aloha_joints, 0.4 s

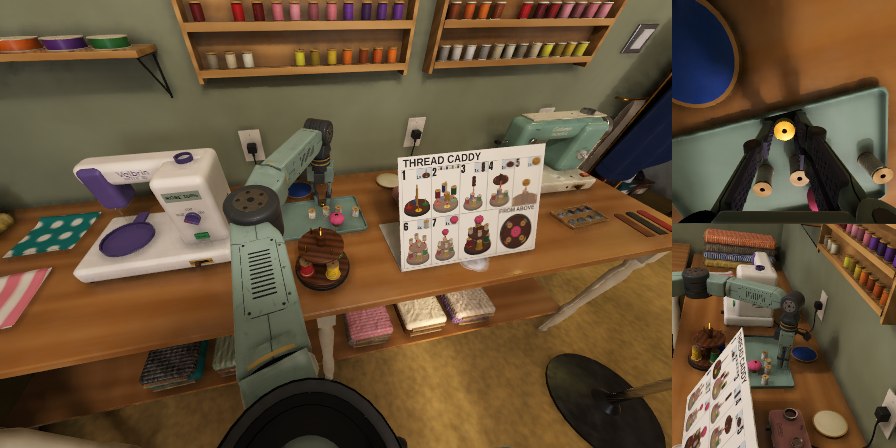R joints -12 95 91 48 86 93 -17, 897 -137 25, 0 0 -100, -31 -95 1, 26. Torso joints 562. Base. Camera 236 -20 537, 71 -18 -68, -25 -97 0
[-0.218, 1.655, 1.581, 0.834, 1.497, 1.618, -0.302, 0.22, 0.562, 0.000, 0.000, 0.000]

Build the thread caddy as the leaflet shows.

[-0.241, 1.723, 1.551, 0.870, 1.462, 1.681, -0.383, 0.00, 0.562, 0.000, 0.000, 0.000]
